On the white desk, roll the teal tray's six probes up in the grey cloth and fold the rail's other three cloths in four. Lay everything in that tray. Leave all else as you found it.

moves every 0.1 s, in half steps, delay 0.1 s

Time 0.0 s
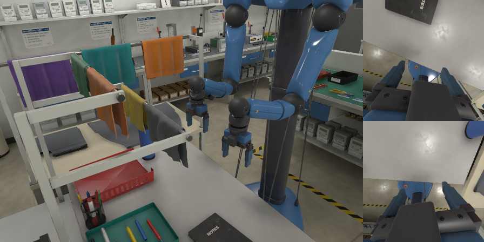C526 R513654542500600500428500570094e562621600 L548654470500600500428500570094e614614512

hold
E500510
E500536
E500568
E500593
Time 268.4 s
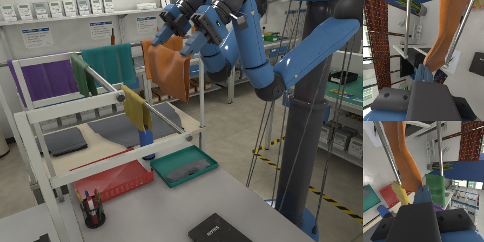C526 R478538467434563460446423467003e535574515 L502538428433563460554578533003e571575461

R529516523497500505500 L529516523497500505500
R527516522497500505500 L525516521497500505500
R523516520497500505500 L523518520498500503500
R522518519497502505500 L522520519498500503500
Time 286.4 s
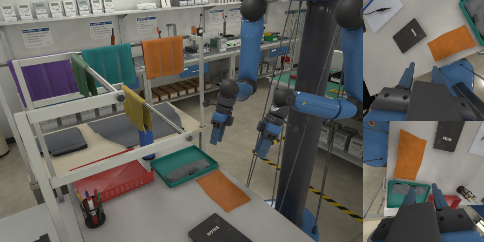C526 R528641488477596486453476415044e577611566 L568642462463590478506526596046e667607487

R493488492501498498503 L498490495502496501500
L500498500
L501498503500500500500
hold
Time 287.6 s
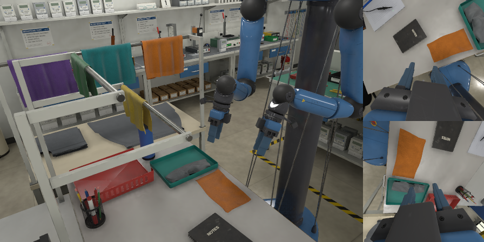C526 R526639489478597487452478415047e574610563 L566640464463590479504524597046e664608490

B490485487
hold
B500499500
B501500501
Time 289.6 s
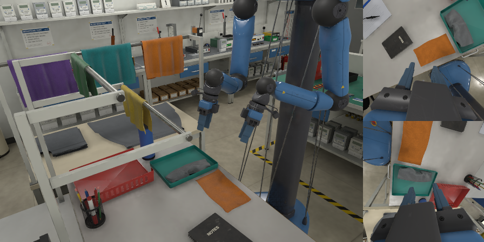C526 R517639512477597488449477417047e569610584 L556639485462590480508524597046e655608506

hold
hold
hold
hold
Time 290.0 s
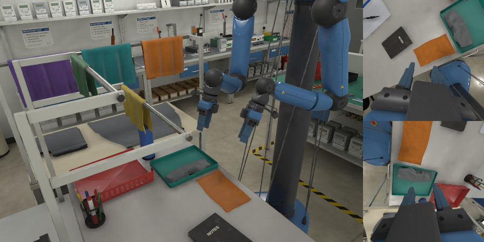C526 R517639512477597488449477417047e568610584 L556639485462590481508524597046e655608506

hold
hold
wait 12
R500504500 L500504500
R500514500e500514500 L500514500e500514500
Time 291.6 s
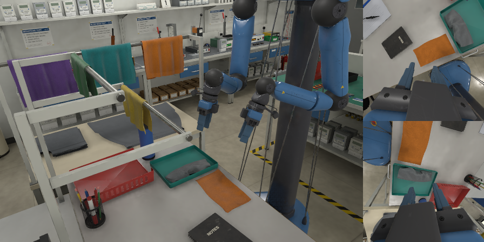C526 R517639512477597488449477417047e568610584 L556639485462590481508524597046e655608507

R500528500e500532500 L500528500e500532500
R500542500e500542500 L500542500e500542500
R500552500e501542503 L500552500e503542499
R500550500e503542504 L500550500e504540500
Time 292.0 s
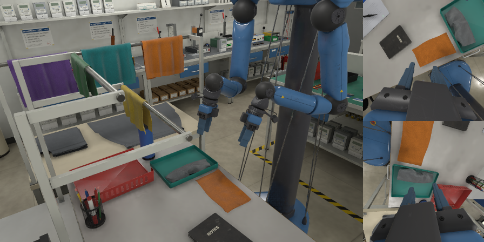C526 R517645512477597488449477417047e568616584 L556646485462590481508524597046e655613507

R500542500e500540500 L500542500e500540500
R500536500e500540500 L500538500e500540500
R500538500e500540500 L500538500e500540500
R500538500e500540500 L500538500e500540500
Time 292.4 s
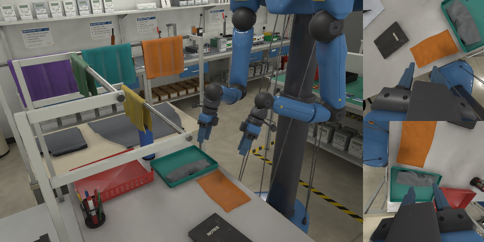C526 R517655512477597488449477417047e569625585 L556656485462590481508524597046e655622507

R500538500e500540500 L500538500e500540500
R500534500e498540499 L500534500e498540499
R500526500e497540496 L500524500e496540498
L500510500
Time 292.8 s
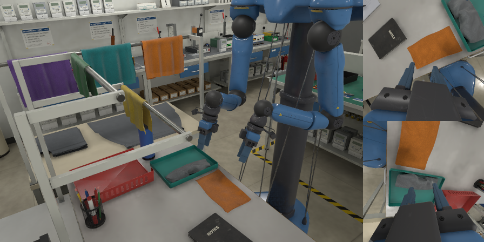C526 R517663512477597488449477417047e569633585 L556664485462590481508524597046e655631507

hold
hold
L502502501
hold
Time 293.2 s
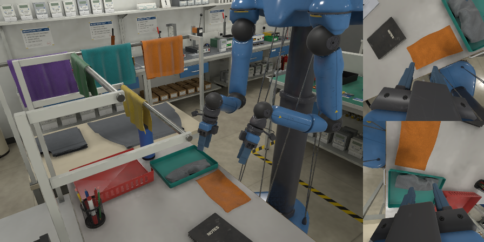C526 R517665512477597488449477417047e568636584 L556665485462590481508524597046e655634507

R502502496500498500500 L499502502
R504512478504486497500 L493512506503492499500
R506524454505474494500 L487522509507484499500
R506530445506468492500 L486528511508482497500
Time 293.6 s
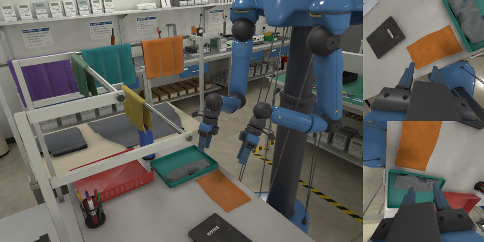C526 R518666510478597488452479415047e568636583 L555667486463591480506524597046e654634506

R508528446506468492500 L483528512508482497500
R509528449506468492500 L486528511508482497500
R509526453507468494500 L488526512508482497500
R508526455505466494500 L488526512508482497500
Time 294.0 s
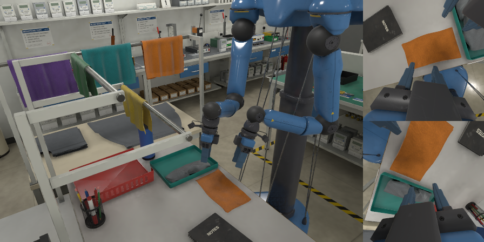C526 R519672499487599489473486405047e563634574 L552673488467593481493518598046e649635505

R507526457506468492500 L489526510508480497500
R508526460506468492500 L489526508510482498500
R507526461505468494500 L489526508510482498500
R507526468505468494500 L489524508508482497500
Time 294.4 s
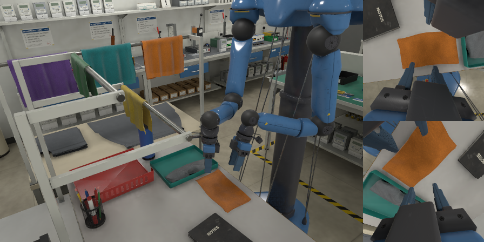C526 R521678489495600492497492400047e559630565 L550679491472594483479512597046e645636504

R507524472506468492500 L491524509508482497500
R505524476508468493500 L492524507508482497500
R506524478508468493500 L493524506507482499500
R506524483505468494500 L494524504507482499500
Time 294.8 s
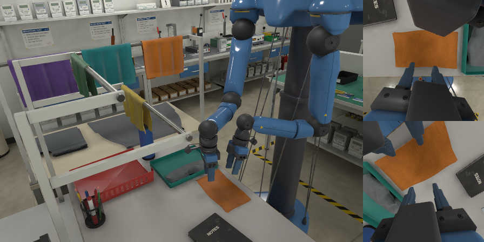C526 R522684482502600497521497402047e556626556 L547684492476596485465506594046e641637504

R504524486505468494500 L495526502508482497500
R502524492506468492500 L496524503508482497500
R502524496505470494500 L497524501508482497500
R502524501504482497500 L498524499505488498500
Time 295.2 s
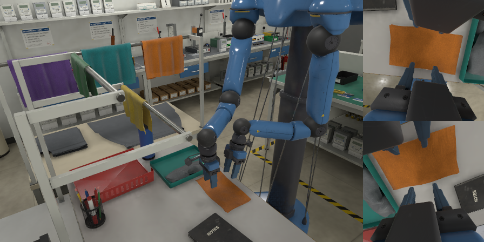C526 R523690479508600503544499410047e553621549 L546690493480597487453502588046e638637504

R500522500 L498522499504496497500
R500522500 L498522499
R500522500 L498522499502502496500
R502522501 L498522499
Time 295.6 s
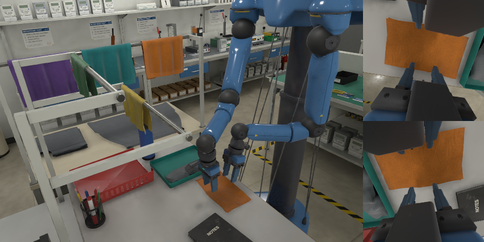C526 R523695479509599506552500414047e552619546 L546695493482598489448500585046e636637504

R502522501499500502500 L498522499502500496500
R502522501 L500524500
R502522501 L500522500504500497500
R504522502 L500520500
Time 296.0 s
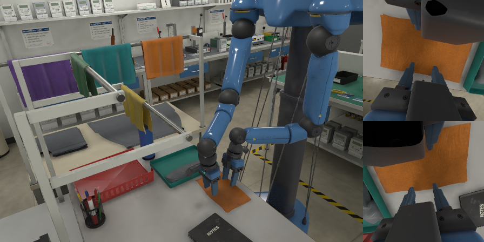C526 R524700479508600505552500414047e551618545 L545700492485598490448501586046e634637504

R503520504497500501500 L498520499501500498500
R501512503 L498512499501500498500
hold
hold
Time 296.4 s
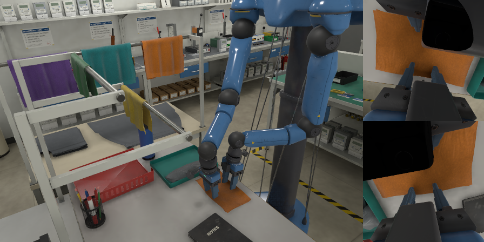C526 R524704480508600504552500414047e551618545 L545704492486599492449500586046e632637504

hold
R502500501 L502500501
R502504501 L500502500
L500502500
R500504500
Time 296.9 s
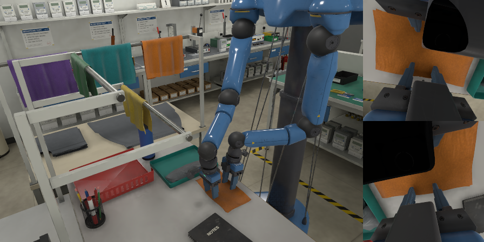C526 R524705480508600504552500414047e551618545 L545704492487599492449500586046e632637504

R500506500 L500502500
R500506500
R502504501500500500495 L500500500500500500496
L500502500
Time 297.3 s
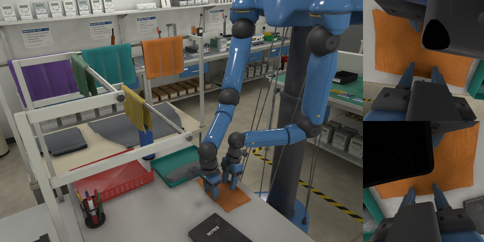C526 R524705480508600504552500414047e551617545 L545705492486599492449500586046e632637504

hold
hold
R499504502502500501497 L500502500
R499502502502500501490
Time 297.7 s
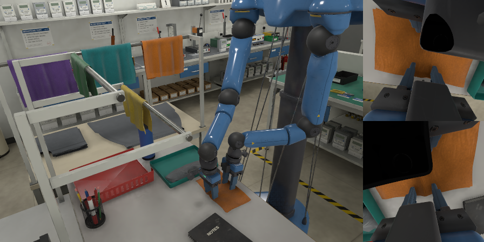C526 R524705480507600504551500414042e551617545 L545705492486599492449500586042e632637504

hold
R502504501501500498509
L500502500
hold
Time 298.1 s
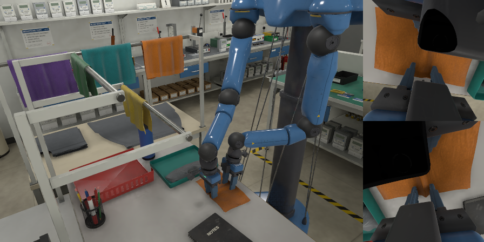C526 R524705480507600504552500414032e551617544 L545705492486599492449500586042e632637504

hold
R499502502
R499504502500500500496 L500504500500500500495
L500502500
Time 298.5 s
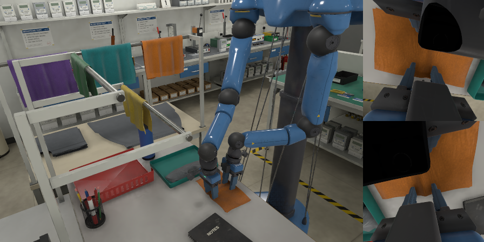C526 R524705480508600504552500414041e551617544 L545705492486599492449500586042e632637504

hold
hold
hold
L501504498
R501502503500500500495 L501502498500500500496
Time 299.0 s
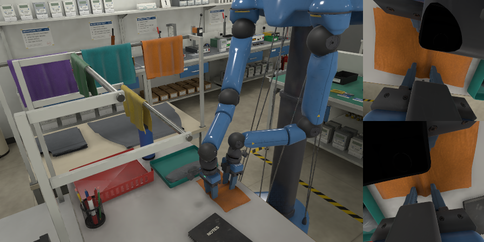C526 R524705480508600504552500414037e551617544 L545705492486599492449500586037e632637504

L500502500
R499504502 L500502500500500500497
L500502500
R499504502502500501496 L500502500500500500497
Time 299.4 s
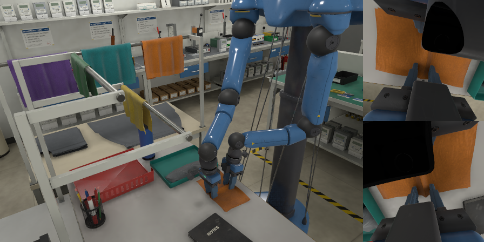C526 R524705480508600504552499414032e551617545 L545705492486599492449500586030e632637504

hold
R500504500500500500497
hold
R499502502501500498497 L500504500500500500496
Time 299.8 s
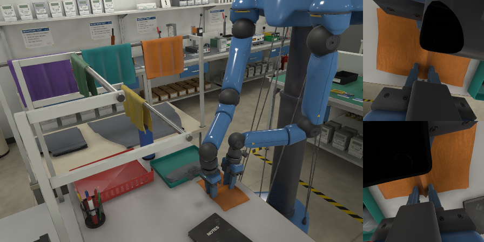C526 R524705480507600504552500414026e551617544 L545705492486599492449500586027e632637504

hold
L500502500500500500497
hold
R502504501500500500496 L500502500500500500497
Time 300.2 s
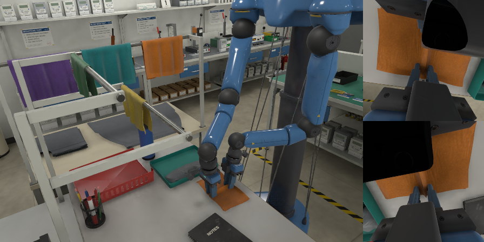C526 R524705480508600504552500414023e551617544 L545705492486599492449500586021e632637504

hold
L500504500
R499502502
hold
R500504500 L500502500
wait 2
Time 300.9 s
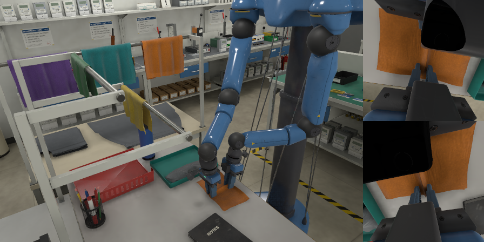C526 R524705480508600504552500414019e551617544 L545705492486599492449500586019e632637504

hold
hold
L500504500
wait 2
L500502500
hold
R499502502
L500504500
hold
R500504500
L500502500
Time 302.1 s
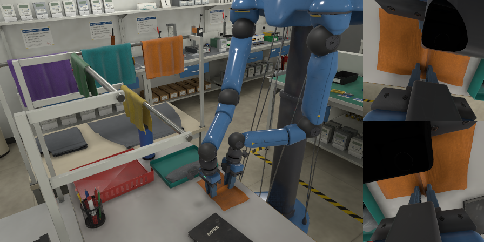C526 R524705480508600504552500414019e551617544 L545705492486599492449500586019e632637504

hold
hold
L500504500
hold
hold
hold
hold
L500502500
hold
R499502502 L500504500
hold
hold
R500504500
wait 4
L500502500
hold
hold
L500504500
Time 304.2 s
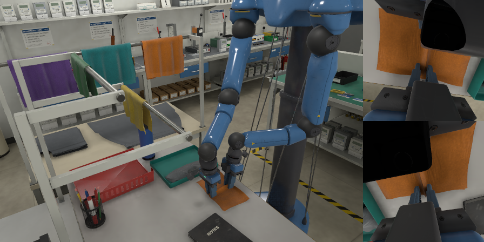C526 R524705480508600504552500414019e551617544 L545705492486599492449500586019e632637504

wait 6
L500502500
hold
L500504500
R500502500500500500495 L500504500501500498495
hold
R499504502 L500504500500500500500
hold
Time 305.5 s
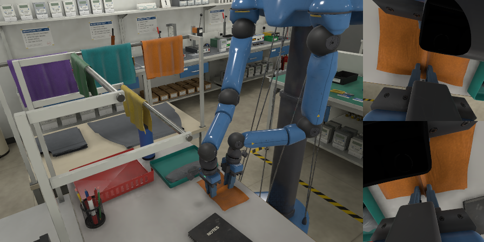C526 R524705480508600504552500414014e551617544 L545705492487599492449500586019e632637503

L500502500
hold
R500504500502500501496 L501504498500500500496
hold
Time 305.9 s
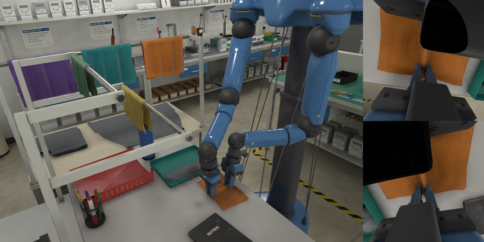C526 R524705480508600504552500414011e551617544 L545705492486599492449500586010e632637504

R501504503500500500497 L500504500500500500497
hold
R499504502500500500497 L500502500
hold
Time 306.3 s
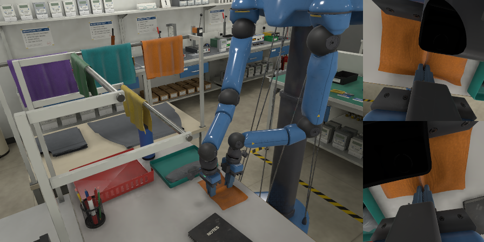C526 R524705480508600504552500414004e551617545 L545705492486599492449500586005e632637504

L501504498500500500495
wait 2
L500502500
hold
L500504500
hold
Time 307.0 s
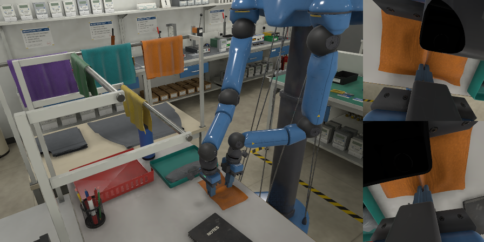C526 R524705480508600504552500414004e551617545 L545705492486599492449500586002e632637504

hold
R499496502 L501496498
R499488502 L501488498
R500482500 L500482500
R500480500 L500480500
R500480500 L500480500
